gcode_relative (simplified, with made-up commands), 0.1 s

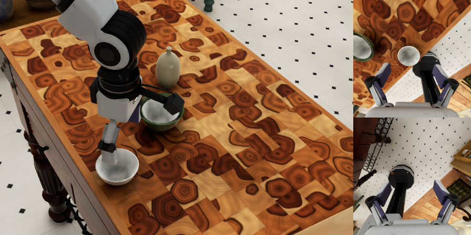R 564 -248 268, 0 0 -100, 0 -100 0, 96. L 595 298 130, 0 0 -100, 0 -100 0, 96. Camera 817 -175 717, -18 68 -71, 95 31 6

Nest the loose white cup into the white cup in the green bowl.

T2 G91 G1 X-5.6 Y3.4 Z-19.5
